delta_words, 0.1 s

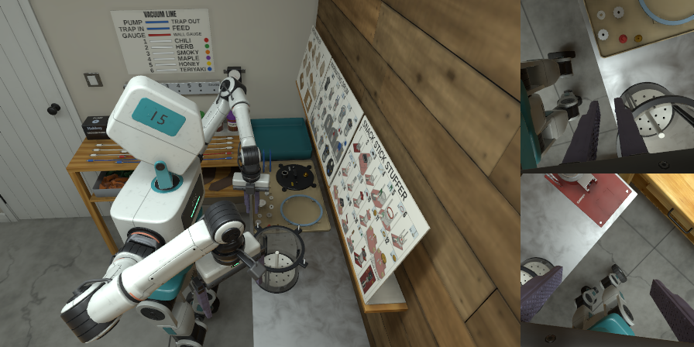R -68 702 377, 0 100 0, -81 0 -58, 128. L -36 913 839, 0 100 -1, 100 0 -9, 22. Base. Camera 1997, 0 66 75, 100 1 0

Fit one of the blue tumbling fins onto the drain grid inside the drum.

R right 0 tipaway 0 L right 1 up 1 away 53 tipaway 1 ccw 1 B500500500
